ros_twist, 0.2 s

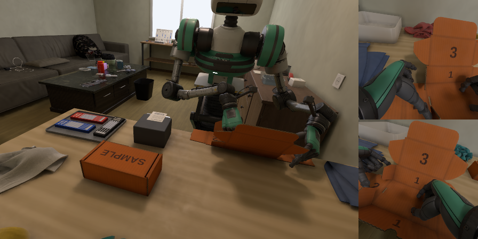R 435 135 18, 0 43 -90, 100 1 0, 18, tips 15 24 125, 15 70 125, 6 44 74, -10 40 66, -21 39 60. L 481 284 29, 12 -68 -72, -98 -19 2, 88, tips 13 29 114, 15 -105 123, 6 -44 74, -10 -40 66, -21 -39 60. Base. Camera 1093 17 412, -86 -19 -46, -26 96 8

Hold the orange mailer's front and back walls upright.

right_twist: {linear: {x: 0.000, y: 0.000, z: 0.000}, angular: {x: 0.00, y: 0.00, z: 0.00}}
right_gripper: {position: 0.017}
right_thumb: {thumb_x: 0.000, thumb_y: 0.000, thumb_z: 0.000}
right_index: {index_x: 0.000, index_y: -0.003, index_z: 0.005}
right_middle: {middle_x: 0.000, middle_y: 0.000, middle_z: 0.000}
right_ring: {ring_x: 0.000, ring_y: 0.000, ring_z: 0.000}
right_little: {little_x: 0.000, little_y: 0.000, little_z: 0.000}
left_twist: {linear: {x: -0.010, y: -0.045, z: 0.002}, angular: {x: -0.37, y: -0.14, z: -0.57}}
left_gripper: {position: 0.090}
left_thumb: {thumb_x: 0.000, thumb_y: 0.000, thumb_z: 0.000}
left_index: {index_x: 0.000, index_y: 0.000, index_z: 0.000}
left_middle: {middle_x: 0.000, middle_y: 0.000, middle_z: 0.000}
left_ring: {ring_x: 0.000, ring_y: 0.000, ring_z: 0.000}
left_little: {little_x: 0.000, little_y: 0.000, little_z: 0.000}
cmd_vel: {linear: {x: 0.000, y: 0.000}, angular: {z: 0.00}}
